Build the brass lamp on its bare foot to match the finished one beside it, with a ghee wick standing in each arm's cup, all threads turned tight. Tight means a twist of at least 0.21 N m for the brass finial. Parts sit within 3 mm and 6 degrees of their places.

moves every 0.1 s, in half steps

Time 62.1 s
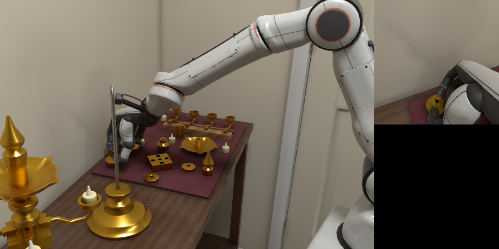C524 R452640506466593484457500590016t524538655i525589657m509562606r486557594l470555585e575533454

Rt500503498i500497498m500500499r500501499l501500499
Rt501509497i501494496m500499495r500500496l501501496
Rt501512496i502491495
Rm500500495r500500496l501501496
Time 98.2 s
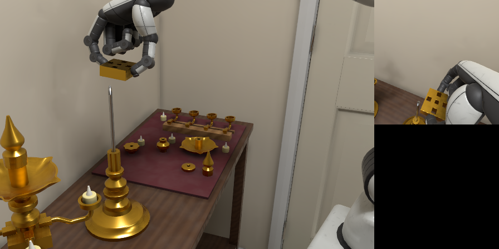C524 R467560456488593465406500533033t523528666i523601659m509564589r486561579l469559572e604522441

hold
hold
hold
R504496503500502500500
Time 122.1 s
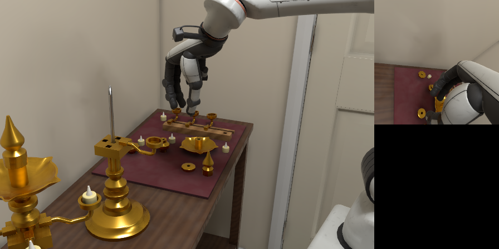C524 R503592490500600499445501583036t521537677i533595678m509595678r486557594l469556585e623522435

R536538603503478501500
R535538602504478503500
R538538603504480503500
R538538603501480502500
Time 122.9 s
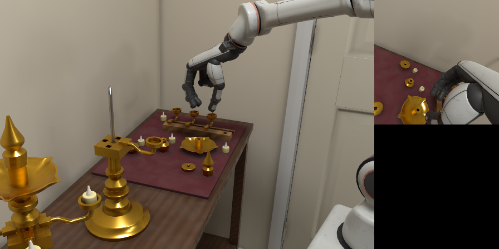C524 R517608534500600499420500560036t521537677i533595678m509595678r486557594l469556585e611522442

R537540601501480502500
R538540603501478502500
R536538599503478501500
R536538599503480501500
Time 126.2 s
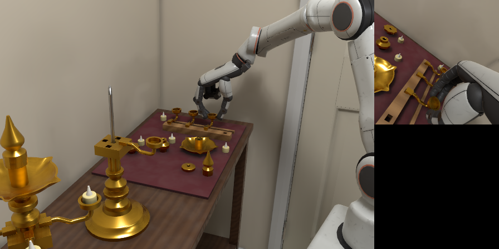C524 R526634574500600500406500534029t521541677i534591678m509591678r486557594l469556585e597534479

Rt502518495i499493498m500492497r500501497l501500497
Rt503528491i498489496m499487495r500500496l501501496
Rr500500496
Rt502527491i498487496m499486495r500500496l501501496
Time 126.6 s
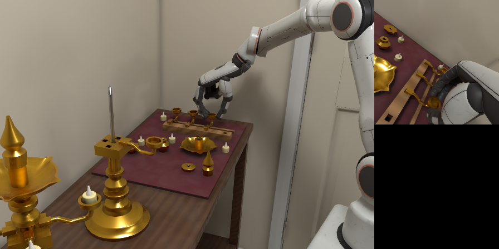C524 R526634573500600500406500534026t522544676i534591678m509591678r486557590l470557581e597534479

Ri498486496r500500496
Rt503528491i498485496m500485494r500500496l501501497
Rt503529490r500501496l500501497
R502496499t503530490i498485495m500485494r499501496l500501497
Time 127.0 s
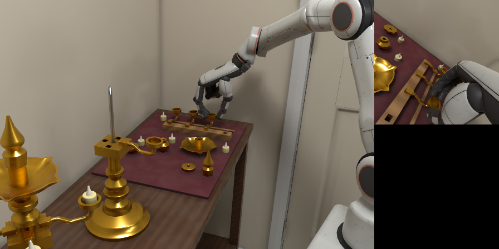C524 R526634574500600500406500534025t521544676i534590678m509590678r486557585l470558577e597534479

R502488499r499501496l500501497
R502476499r499501496l500501497
R502468499
R501468497
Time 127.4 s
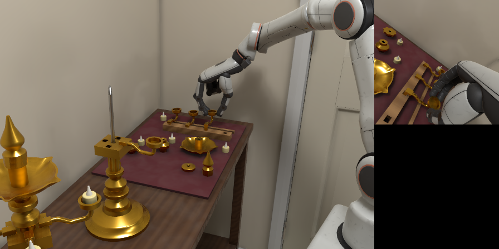C524 R526630574500600500406500534025t521543676i534590678m509590678r486559581l469559573e597533478

R500458496r500502499l500500499
R494444489
R482444462501500502500
R464452431
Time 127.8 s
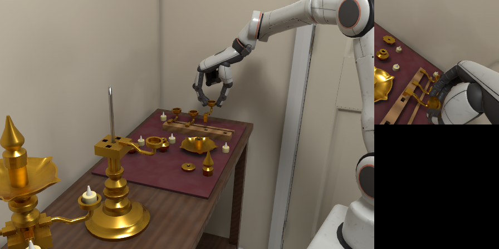C524 R524620570499600500406499534025t521543676i534590678m509590678r486560580l469559573e598530473

R457460412
R454462407500500500500
R454464407501500502500
R453464405
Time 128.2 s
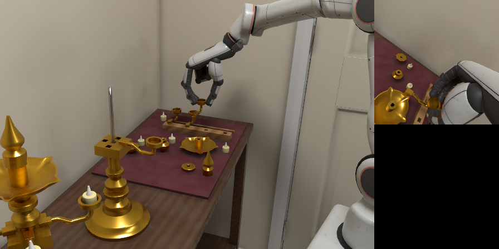C524 R514612551499600502406498535025t521543676i534590678m509590678r486560580l469559573e601525459

R454464407
R451464406499500503500
R455466408
R454464407499498503500
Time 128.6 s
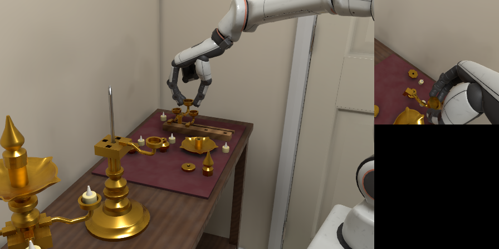C524 R504605531498600502406497535025t521543676i534590678m509590678r486560580l469559573e605523447

R454464407
R454466407
R451466406499500503500
R452464408
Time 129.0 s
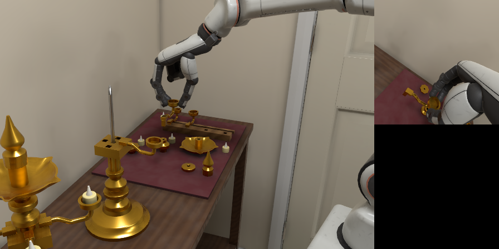C524 R493598510497600503406496534025t521543676i534590678m509590678r486560580l469559573e610522441

R455464408
R455464408499500503500
R454466407
R454466407501498502500
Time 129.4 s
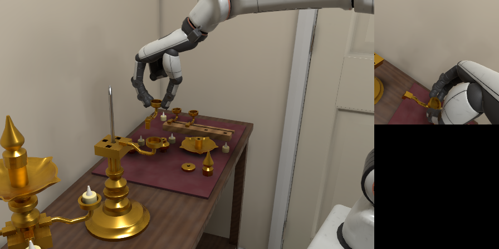C524 R483590490496600504406495535024t522544676i534588677m509591678r486560580l469559573e612522439

R455466408
R457468412499500503500
R464474429
R477482453
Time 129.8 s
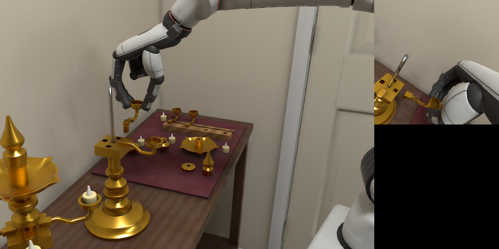C524 R474584472495600505406493534024t522544676i534588677m509590678r486560580l469559573e610522439

R490490478
R499494494
hold
hold
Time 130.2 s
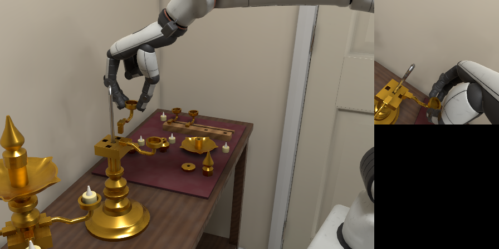C524 R472583469495600504406493534024t522544676i534588677m509590678r486560580l469559573e609522439

hold
hold
hold
R502498504
Ri497489496m499484493r500501499
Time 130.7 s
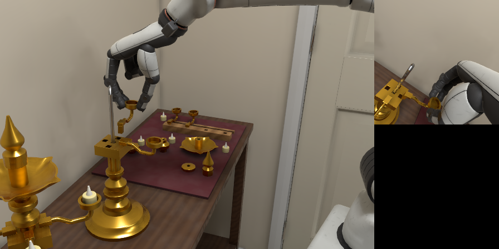C524 R472583469494600504406493534024t522544676i534588677m509590678r486560580l469559573e609522439

hold
R503498501
hold
hold
R503496494500510496500
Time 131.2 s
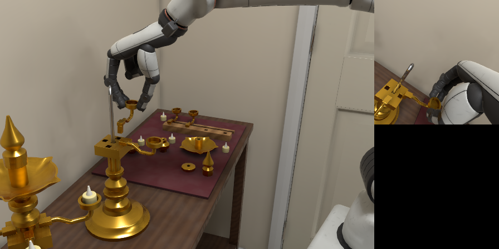C524 R472583469494600504406493534024t522544676i533588677m509590678r486561579l469559572e609522439

R502494487497520490500
R501498490498516492500
R503502496503506496500
R503504496
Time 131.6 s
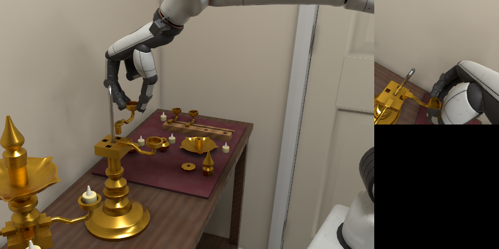C524 R472583468500600504410498544024t522544676i533588677m509590678r486561579l469559572e606522439

R500506496504500498500
R501508497505500497500
R501506497506500499500
R501504497504500500500
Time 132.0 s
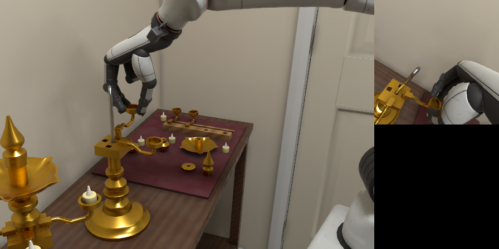C524 R472585467501600508410497544024t522544676i533588677m509590678r486561579l469559572e606522439

R500504500502500499500
R503504501502500499500
R504502500
R504500498
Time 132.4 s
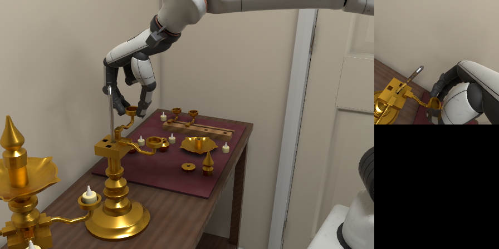C524 R472586467501600509410497544024t522544676i533588677m509590678r486561579l469559572e605522439

R503502501
hold
hold
hold
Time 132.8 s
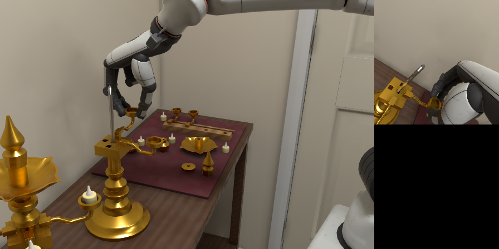C524 R472586467501600509410497544024t522544676i533588677m509590678r486561579l469559572e605522439

R500500500502500499500t501530490i499489497
R499504498504500498500
R501510497504500498500
R504512498504500500500
